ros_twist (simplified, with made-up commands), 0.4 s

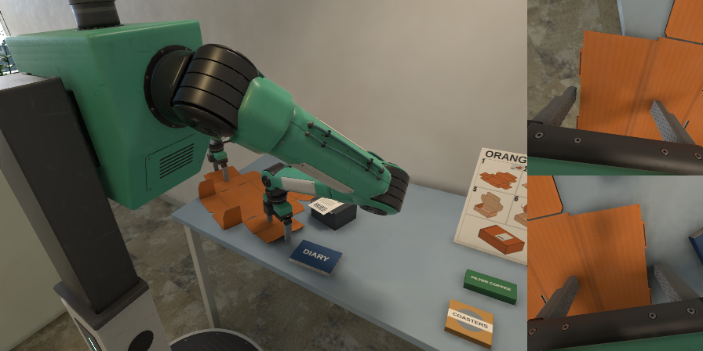R 418 -91 20, 3 5 -100, -40 -92 -6, 104. L 608 356 16, -3 -5 -100, -39 -92 6, 103. Base. Camera -272 -607 712, 68 55 -49, 59 -80 -8

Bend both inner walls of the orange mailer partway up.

right_twist: {linear: {x: 0.017, y: 0.043, z: 0.054}, angular: {x: 0.19, y: -0.08, z: 0.00}}
right_gripper: {position: 0.104}
left_twist: {linear: {x: -0.018, y: -0.042, z: 0.052}, angular: {x: -0.18, y: 0.07, z: 0.00}}
left_gripper: {position: 0.103}
cmd_vel: {linear: {x: 0.000, y: 0.000}, angular: {z: 0.000}}
